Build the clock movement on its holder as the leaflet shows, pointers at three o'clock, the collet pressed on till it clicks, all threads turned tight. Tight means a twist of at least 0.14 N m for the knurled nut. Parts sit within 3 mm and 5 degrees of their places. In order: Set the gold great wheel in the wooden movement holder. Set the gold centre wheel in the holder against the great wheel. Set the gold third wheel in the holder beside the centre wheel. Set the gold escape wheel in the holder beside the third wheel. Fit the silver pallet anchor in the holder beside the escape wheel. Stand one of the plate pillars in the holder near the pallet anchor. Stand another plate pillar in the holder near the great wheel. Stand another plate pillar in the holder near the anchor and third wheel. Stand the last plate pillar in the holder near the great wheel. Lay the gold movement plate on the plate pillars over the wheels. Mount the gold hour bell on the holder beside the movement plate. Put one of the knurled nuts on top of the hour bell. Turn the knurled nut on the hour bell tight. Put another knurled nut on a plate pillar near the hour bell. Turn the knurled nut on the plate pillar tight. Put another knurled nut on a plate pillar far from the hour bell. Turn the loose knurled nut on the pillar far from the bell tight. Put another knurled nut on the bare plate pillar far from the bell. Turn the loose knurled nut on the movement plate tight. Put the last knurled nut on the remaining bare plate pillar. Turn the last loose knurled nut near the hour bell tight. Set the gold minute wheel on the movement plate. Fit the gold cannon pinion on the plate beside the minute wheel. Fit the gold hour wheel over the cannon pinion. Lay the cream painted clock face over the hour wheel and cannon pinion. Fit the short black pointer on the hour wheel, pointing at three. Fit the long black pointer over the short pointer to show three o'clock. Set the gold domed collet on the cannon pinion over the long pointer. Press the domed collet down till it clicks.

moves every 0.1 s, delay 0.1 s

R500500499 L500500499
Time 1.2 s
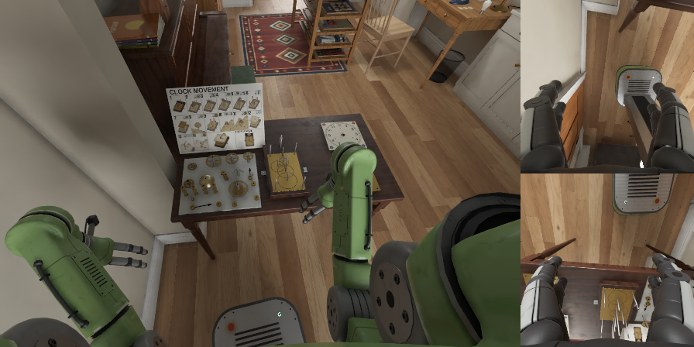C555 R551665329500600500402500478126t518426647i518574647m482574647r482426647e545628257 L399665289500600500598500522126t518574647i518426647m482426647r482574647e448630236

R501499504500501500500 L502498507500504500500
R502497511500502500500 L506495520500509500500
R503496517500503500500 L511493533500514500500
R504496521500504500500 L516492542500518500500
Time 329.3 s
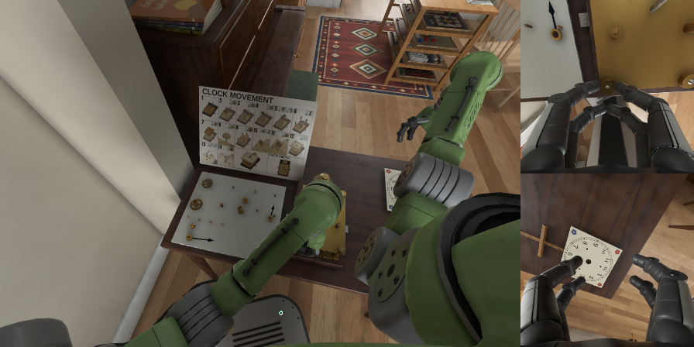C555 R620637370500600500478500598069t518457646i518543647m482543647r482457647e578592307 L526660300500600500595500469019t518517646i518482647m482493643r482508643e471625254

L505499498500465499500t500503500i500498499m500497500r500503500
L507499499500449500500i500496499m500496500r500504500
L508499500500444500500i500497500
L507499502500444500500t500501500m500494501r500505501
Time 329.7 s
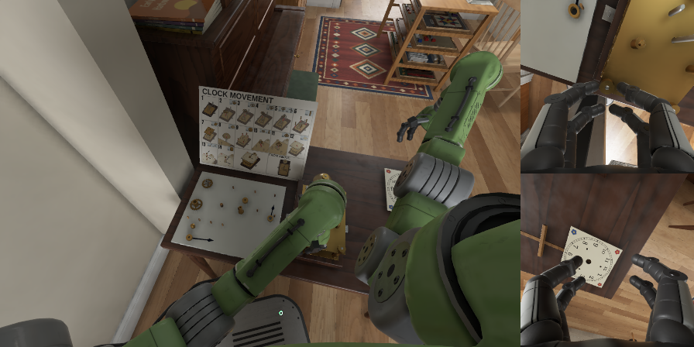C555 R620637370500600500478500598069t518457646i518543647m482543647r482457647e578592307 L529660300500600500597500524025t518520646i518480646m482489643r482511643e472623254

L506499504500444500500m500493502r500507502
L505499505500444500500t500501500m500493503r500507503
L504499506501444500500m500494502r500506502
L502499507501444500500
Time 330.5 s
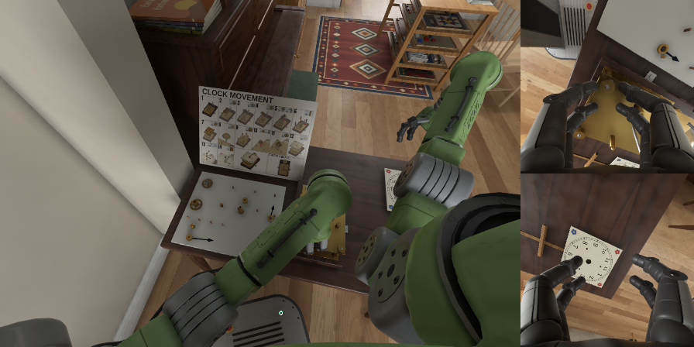C555 R620637370500600500478500598069t518457646i518543647m482543647r482457647e578592307 L532660306500600500465500594027t518522646i518479646m482478647r482522646e474612257

L494499505501444500500
L492499504500444500500e497494501
L491499503500444500500e497499501
L491499501500444500500e497502500
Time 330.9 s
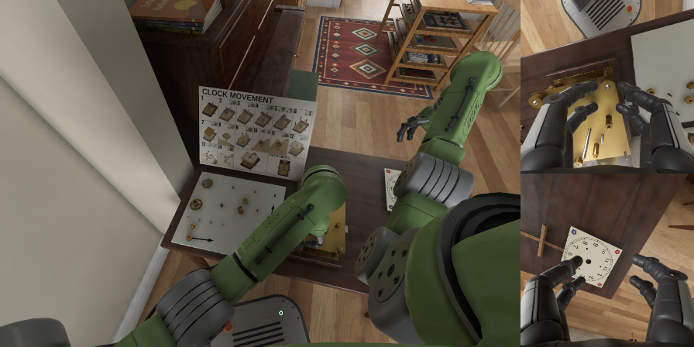C555 R620637370500600500478500598069t518457646i518543647m482543647r482457647e578592307 L529660309500600500407500536027t518522646i518479646m482478647r482522646e472608257

L491499499500444500500e496503499
L491499497500443500500e496504498
L491500495500443500500
L493499494500444500500
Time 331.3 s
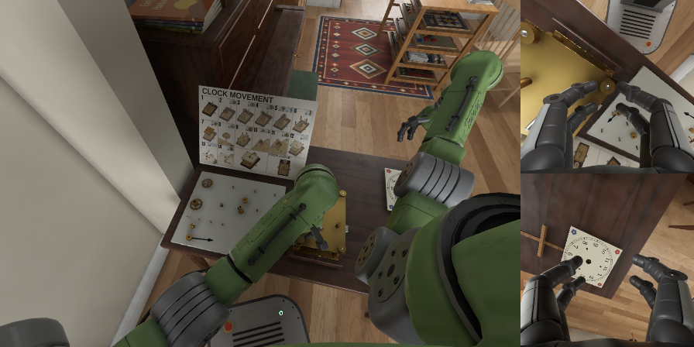C555 R620637370500600500478500598069t518457646i518543647m482543647r482457647e578591307 L525659309500600500411500454027t518522646i518479646m482478647r482522646e470609256

L493499492500444500500
L495500491500444500500
L497500491500443500500
L499499491500443500500
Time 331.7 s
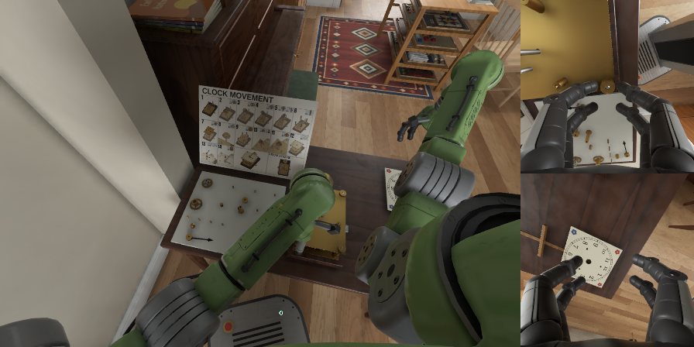C555 R620637370500600500478500598069t518457646i518543647m482543647r482457647e578591308 L523659306500600500475500403027t518522646i518479646m482478647r482522646e467605253

L500499490500444500500
L500500492500457500500
L500500496500479500500
L500499498500494500500
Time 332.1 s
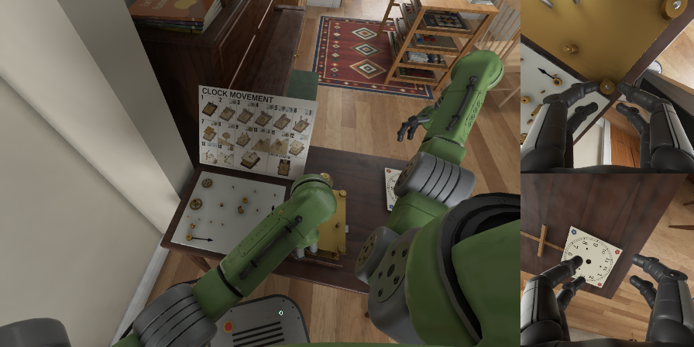C555 R620637370500600500478500598069t518457646i518543647m482543647r482457647e578591308 L523659303500600500543500410027t518522646i518479646m482478647r482522646e466606251

hold
hold
L499500499t500495500i500505500m500505500r500495500
L499501499
Lt500495500i500505500m500505500r500495500
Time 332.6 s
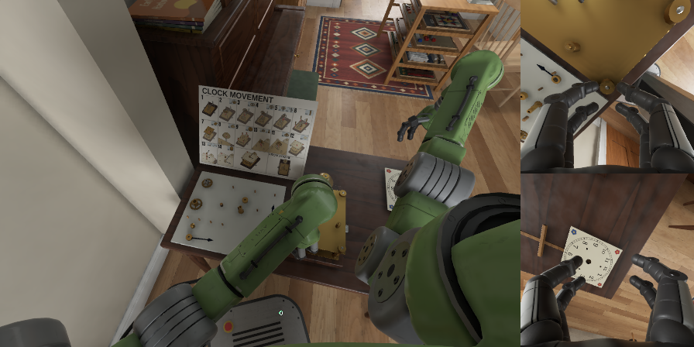C555 R620637370500600500478500598069t518457646i518543647m482543647r482457647e578591308 L523659303500600500545500411022t518519646i518481646m482480647r482520647e466606251

L499499500500504500500t500497499i500505498m500505498r500495498
L498499502500523500500t500485493i500523490m500522490r500478490
L497500505500544500500t500474486i500537478m500536479r500465479
L499499507500555500500t500472484i500540475m500533479r500467479
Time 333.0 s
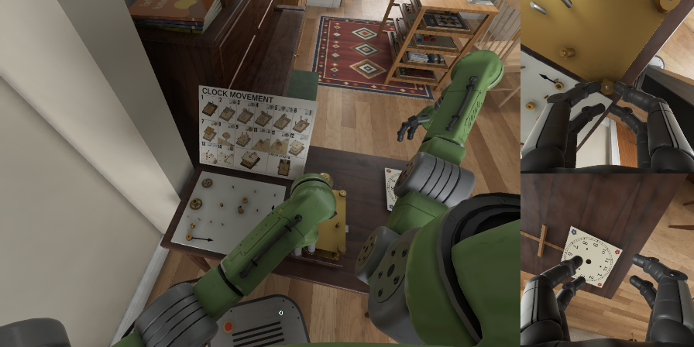C555 R620637370500600500478500598069t518457646i518543647m482543647r482457647e578591308 L523659304500600500523500403015t518515646i518484646m482494642r482506642e466607252

L500499508500557500500t500473486i500538477m500526484r500474484
L502499507500557500500t500475487i500536479m500523486r500476486
L504499506500556500500t500476489i500533482m500522488r500478488
L505499505500556499500t500478490i500532483m500520489r500480489
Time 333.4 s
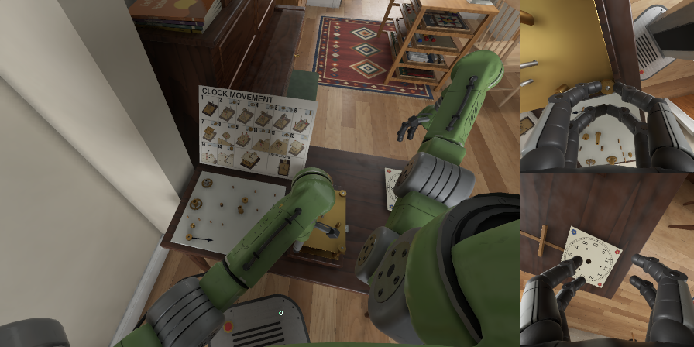C555 R620637370500600500478500598069t518457646i518543647m482543647r482457647e578591308 L524660307499600500442499418014t518515645i518485645m482495642r482505642e468610254

L506499504500557499500t500479490i500529485m500519490r500482490
L507499502500556500500t500481492i500527487m500516492r500484492
L508499500500556500500t500483493i500524489m500513493r500487494
L508499499500556500500t500485493i500522490m500512494r500489494
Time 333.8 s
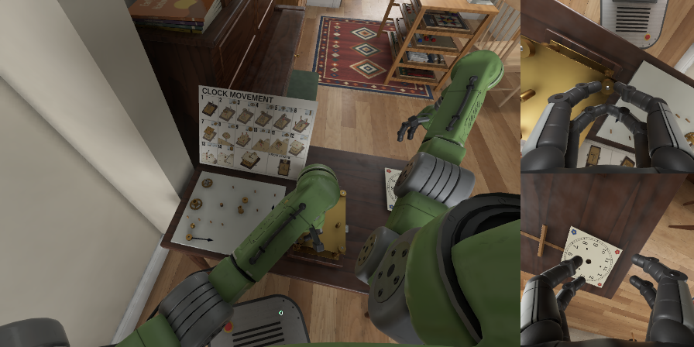C555 R620637370500600500478500598069t518457646i518543647m482543647r482457647e578591307 L527660309499600500401499489014t518515646i518485646m482495642r482505642e472613257

L508499497500557499500t500486495i500520492m500509496r500491496
L507499495501557499500t500488495i500517493m500507497r500493497
L506499494501556500500t500489496i500516494m500506498r500495498
L505499493500556500500t500490496i500514495m500504498r500497498
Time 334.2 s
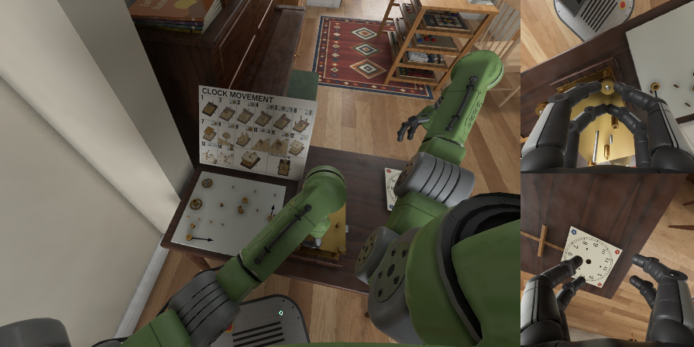C555 R620637370500600500478500598069t518457646i518543647m482543647r482457647e578591307 L530659308500600500426500567015t518516646i518484646m482494643r482506643e474617258

L503499491500556500500t500492497i500512496m500502499r500498499e502502498
L502499491500556500500t500493497i500510496m500500499r500500499e500500496
L500500490500556500500i500510496r500500501e499500496
L498500490500557500500m500499500
